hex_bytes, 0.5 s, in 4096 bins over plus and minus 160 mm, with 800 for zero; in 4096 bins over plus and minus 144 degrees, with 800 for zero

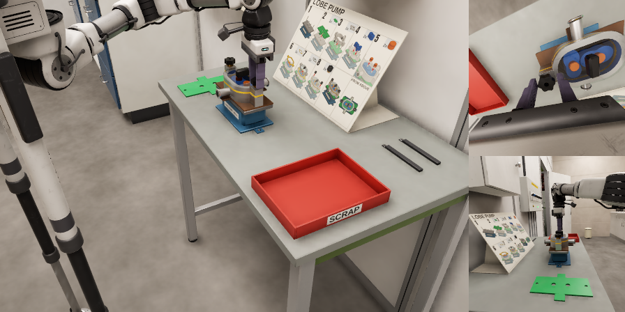R 46 479 1013, 0 100 0, -32 0 95, 40. Camera 633, -2 58 81, 100 3 0

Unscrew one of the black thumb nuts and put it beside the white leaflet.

80180480580080086FFFF
